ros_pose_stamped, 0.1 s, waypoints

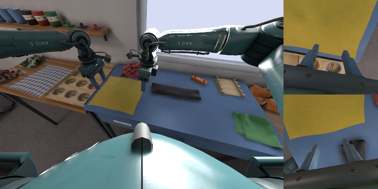R 461 -15 881, 2 7 -100, 97 -26 0, 56. L 481 217 875, -2 -6 -100, -97 26 1, 57. Base. Head 0 49. Camera 107 0 1209, 66 0 -75, 0 -100 0
right_pose: {position: {x: 0.4607, y: -0.0148, z: 0.8805}, orientation: {x: -0.792, y: -0.609, z: -0.030, w: 0.021}}
right_gripper: {position: 0.0562}
left_pose: {position: {x: 0.4814, y: 0.2173, z: 0.8751}, orientation: {x: 0.608, y: -0.793, z: 0.017, w: 0.027}}
left_gripper: {position: 0.0566}
base: {forward: 0.0000, left: 0.0000, turn_left: 0.000}
head: {pan: 0.002, tilt: 0.851}

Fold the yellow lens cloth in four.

right_pose: {position: {x: 0.4607, y: 0.0102, z: 0.8595}, orientation: {x: -0.790, y: -0.612, z: -0.030, w: 0.021}}
left_pose: {position: {x: 0.5014, y: 0.2283, z: 0.8561}, orientation: {x: 0.609, y: -0.793, z: 0.017, w: 0.027}}
base: {forward: -0.0001, left: -0.0001, turn_left: 0.000}
